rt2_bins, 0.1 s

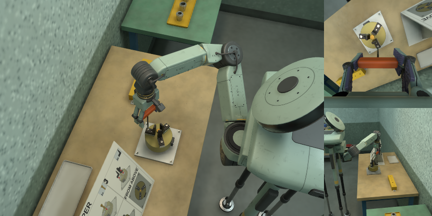R 585 -32 217, -3 2 -100, 46 89 0, 78. Base. Camera 349 616 1351, 14 -52 -84, -96 -29 1

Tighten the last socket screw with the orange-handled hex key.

0 128 127 128 128 129 87 110 128 128 128
